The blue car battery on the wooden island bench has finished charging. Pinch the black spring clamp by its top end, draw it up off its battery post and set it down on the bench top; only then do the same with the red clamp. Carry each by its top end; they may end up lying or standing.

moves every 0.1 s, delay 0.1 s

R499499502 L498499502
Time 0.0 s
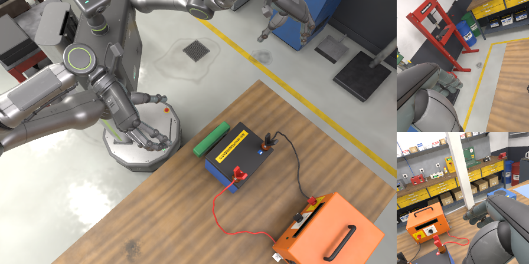C568 R477657323573568507511498401114t518487647i525624648m505625649r485625645l467623622e366638299 L568658396500600500400500502114t518513647i525376648m505376649r485375645l467377622e504663445

R499498502 L498498502
R499494502e503496497 L498495502e499494499
R498489501e504492496 L499490502e499489499
R498483501e504486495 L499484502e499484499
R498479502e504480496 L498478502e499479499
R499474502e503475497 L498473501e498473499
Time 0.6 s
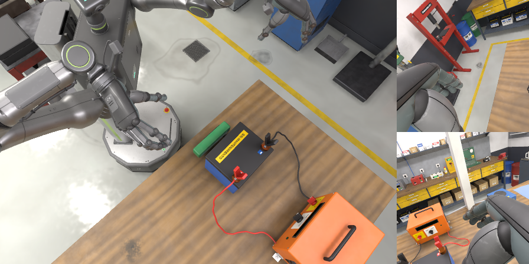C568 R477654323573568507511498401114t518487647i525624648m505625649r485625645l467623622e366636299 L568655396500600500400500502114t518513647i525376648m505376649r485375645l467377622e504661445

R499469502e502472500 L498468502e497467499
R498467502e502472500 L498467502e496465499
R498467502e502472500 L498468502e496466499
R498470502e503473498 L498470501e498469499
R499471501e504473497 L499472501e499471499
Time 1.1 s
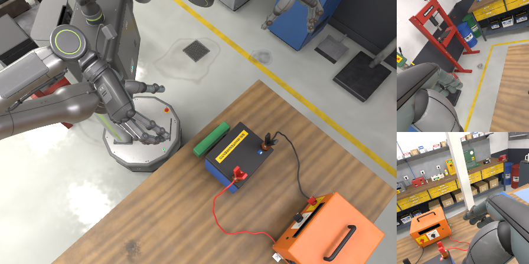C568 R477642323573568507511498401114t518487647i525624648m505625649r485625645l467623622e365625301 L568643396500600500400500502114t518513647i525376648m505376649r485375645l467377622e503648445

R499472501e504473496 L499472501e499472499
R499471501e504473497 L499472502e499471499
R499472502e504474496 L498472502e499473499
R498471502e503474497 L498471502e499472499
R498471502e503473497 L498471502e498470499
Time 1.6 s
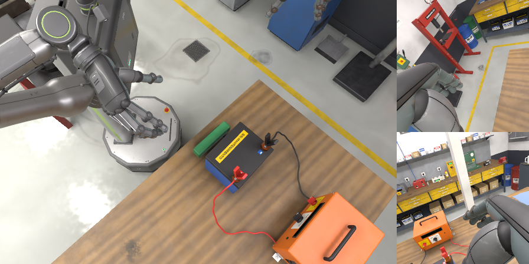C568 R477630323573568507511498401114t518487647i525624648m505625649r485625645l467623622e366613301 L568631395500600500400500502114t518513647i525376648m505376649r485375645l467377622e503636445

R499471502e503473497 L498472502e499471499
R499473502e504474496 L498473502e499473499
R499472502e504474497 L498472502e499472499
R499473502e504474496 L498473502e499473499
R498471502e503474497 L498472502e498471499
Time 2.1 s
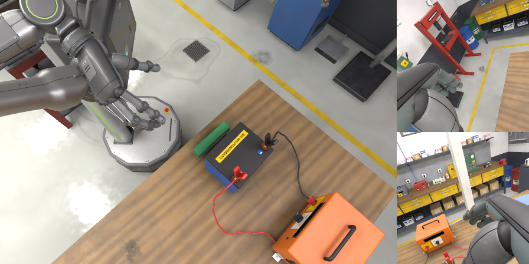C568 R477619323573568507511498401114t518487647i525624648m505625649r485625645l467623622e365602301 L568620396500600500400500502114t518513647i525376648m505376649r485375645l467377622e503625445

R498473502e504475496 L498473502e499473499
R498472502e504474496 L498473502e499472499
R499473502e504474495 L498473502e499473499
R499471502e504473497 L498472502e498471499
R499472502e504474496 L498473502e499472499
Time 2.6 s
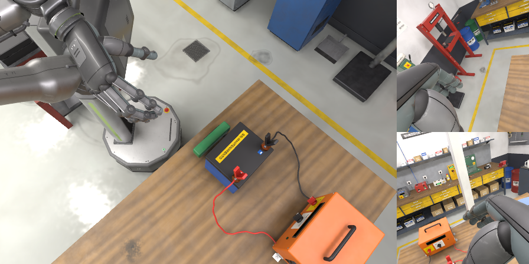C568 R477608323573568507511498401114t518487647i525624648m505625649r485625645l467623622e365590301 L568609396500600500400500502114t518513647i525376648m505376649r485375645l467377622e503614445

R498472502e504474496 L498472502e499472499
R498472502e504474495 L498472502e499472499
R498472502e504474495 L498472502e499472499
R499472502e504474495 L498472501e499472499
R499475502e505474494 L498475502e500475499
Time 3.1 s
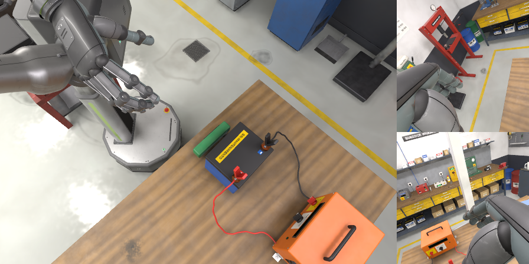C568 R477596323573568507511498401114t518487647i525624648m505625649r485625645l467623622e365579301 L568598396500600500400500502114t518513647i525376648m505376649r485375645l467377622e503603445

R499478502e507477492 L498479502e502480499
R498484502e506483492 L498484502e502485499
R498489502e505490493
hold
hold
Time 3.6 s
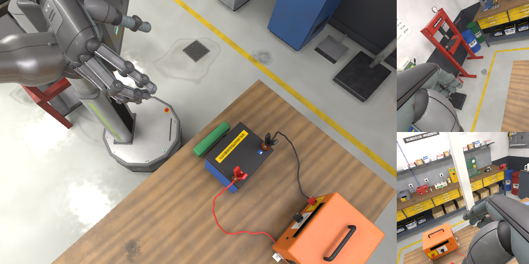C568 R477589323573568507511498401114t518487647i525624648m505625649r485625645l467623622e366570299 L568590396500600500400500502114t518513647i525376648m505376649r485375645l467377622e504596445

L498497502
hold
hold
hold
L498499502
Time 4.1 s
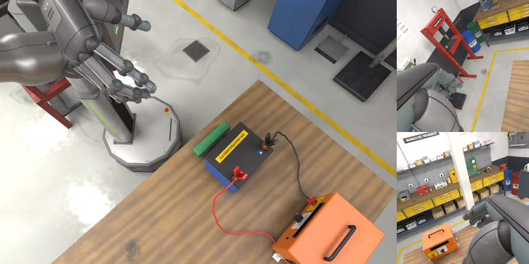C568 R477588323573568507511498401114t518487647i525624648m505625649r485625645l467623622e366570300 L568589395500600500400500502114t518513647i525376648m505376649r485375645l467377622e504595445

R499499501i499500500m500492500r500498500
Ri496500500m500469494r500477500l501491504
Ri494500500m501441471r501439483l504458506
Ri494500499m502440446r503428448l508429483
Rm502464453r503453438l507438453
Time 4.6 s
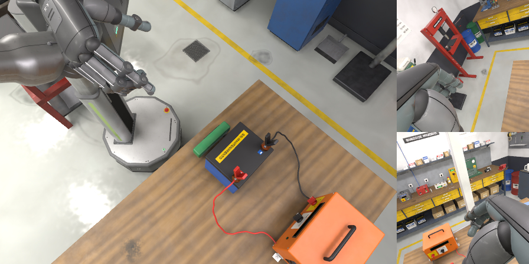C568 R478588323573568507511499401094t518487647i520624648m505574631r486577636l469593630e366570299 L568589395500600500400500502114t518513647i525376648m505376649r485375645l467377622e504595445

Rr501486456l504470446
Ri500504499r501500483
Rm501499494r500501496l501500491
R501500502501501500500t500502500i500499500r500500498l501500496
R512506501509504501500t500505501i500493501r500500499
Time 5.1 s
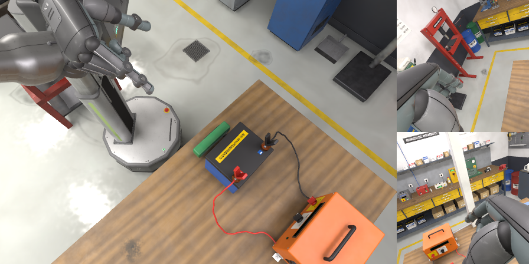C568 R477588323573568507511498401082t518487647i518622648m507552590r488548580l475546574e366570299 L568589396500600500400500502114t518513647i525376648m505376649r485375645l467377622e504595445

R525514501520507502500t500508501i500491500m500500499
R542523501531510504500t500509501i500493499
R554529500539512505500t500510500
R562532499544514506500t500510500i500500499
R564533498546515506500t500504500i500498500
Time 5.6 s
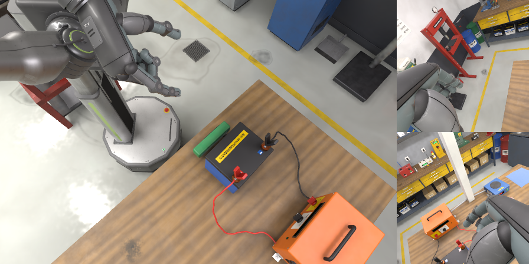C568 R492596324572566523499534406062t518501648i518608649m508552588r488548579l475546571e377564298 L568589396500600500400500502114t518513647i525376648m505376649r485375645l467377622e504595445

R562533498547516506500t500504500i500497500
R559533498547517506500t500505500i500493500m500500499r500500499
R557533498547518505500t500501500i500499500m499500500r500500499
R556535498547519504500t499500500r499500500
R554538497548519502500t500499500m500500501r500500501
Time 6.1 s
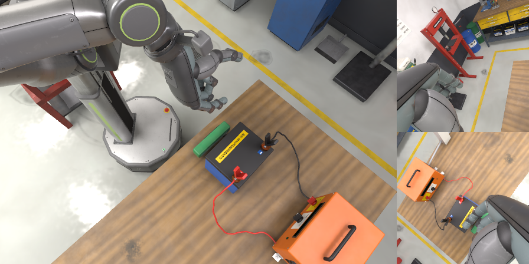C568 R518610324574549545475584451054t518506648i518605649m507552588r488548578l475546571e401562293 L568589395500600500400500502114t518513647i525376648m505376649r485375645l467377622e504595445

R551543497549520499500
R545548493549521496500
R538552490548523494500
R528550486544523493500
R517545485537521492500
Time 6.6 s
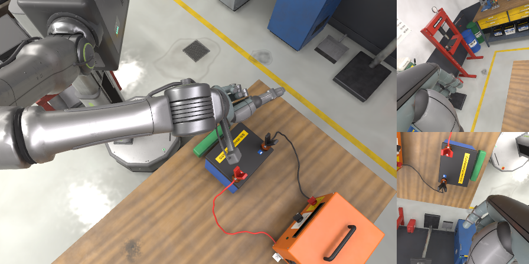C568 R540628322589515544473593524055t518506648i518606649m507552589r488548579l475546571e417575280 L568589395500600500400500502114t518513647i525376648m505376649r485375645l467377622e504595445

R510540486532520492500
R504532490526516493500e496566470
R501523493519513495500e497543483
R499515497513509496500e498524490
R497511498509507497500e499513495
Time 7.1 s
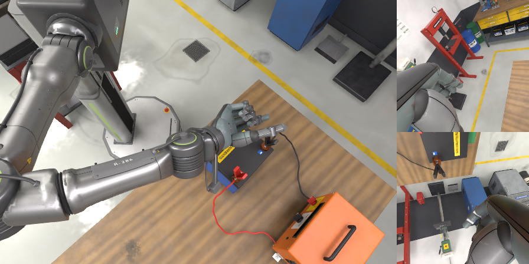C568 R546642315597492522492576564055t518506648i518606649m507552589r488548579l475546571e417602265 L568589395500600500400500502114t518513647i525376648m505376649r485375645l467377622e505595445

R496510497508507497500e498512496
R495509495508507497500e497515496
R495510495508507497500
R495510495508506497500
R495510495508506498500
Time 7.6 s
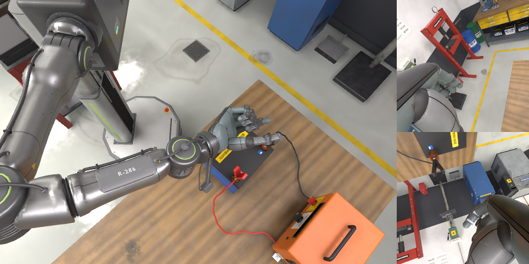C568 R546647313598486510502568573055t518506648i518606649m507552589r488548579l475546571e416608263 L568589396500600500400500502114t518513647i525376648m505376649r485375645l467377622e505595445

R495509496508506497500
R495507498508506497500
R496506499508506496500
R496506498508506497500
R495507498507506497500
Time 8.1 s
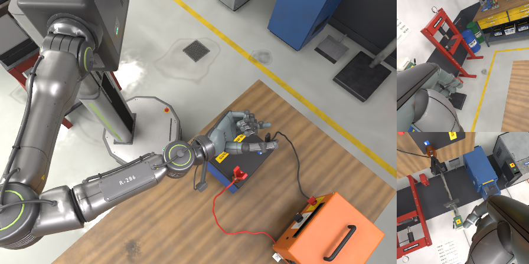C568 R546651311598481500511558580055t518506648i518606649m507552589r488548579l475546571e414622260 L568589396500600500400500502114t518513647i525376648m505376649r485375645l467377622e504595445

R495506498507506497500
R495505499507506496500
R496505499508506496500
R496505499508507496500
R496506498508507497500
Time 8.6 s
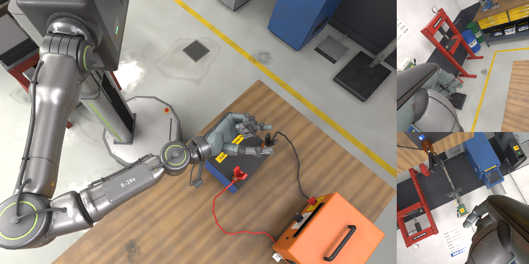C568 R546654309597477489521549585055t518506648i518606649m507552589r488548579l475546571e413638258 L568589395500600500400500502114t518513647i525376648m505376649r485375645l467377622e505595445

R496506499507506497500
R496507499509508496500
R497510499513511494500
R498513499517515492500
R499515500519517491500
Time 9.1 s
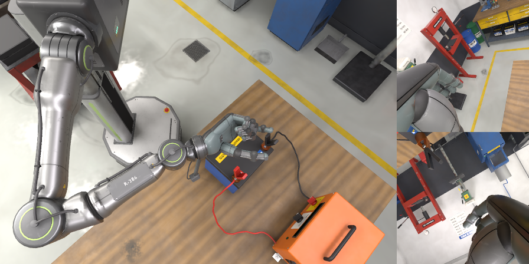C568 R545658308593475473534534587055t518506648i518606649m507552589r488548579l475546571e412655259 L568589396500600500400500502114t518513647i525376648m505376649r485375645l467377622e505595445

R500514501519518491500
R502512503519518491500
R504511504519518492500
R505511505519518493500
R507511506518519494500
